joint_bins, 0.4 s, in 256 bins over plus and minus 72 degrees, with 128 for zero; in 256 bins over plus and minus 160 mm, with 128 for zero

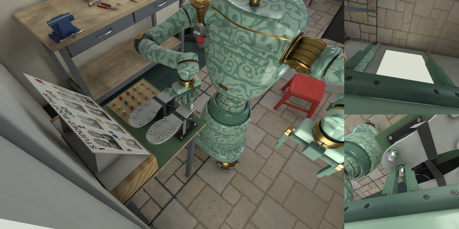R joints 83 19 -76 116 126 -131 -117, 392 -37 152, 0 0 -100, 98 -21 0, 17. L joints 151 77 -122 111 153 -129 80, 407 412 307, 0 0 -100, 0 100 0, 110. Torso joints 268. Base. Camera 804 332 830, -38 -43 -82, -73 69 -2

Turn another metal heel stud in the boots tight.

141 131 114 129 122 150 199 0 128 128 128 128 128 128 128 255 128 128 128 128
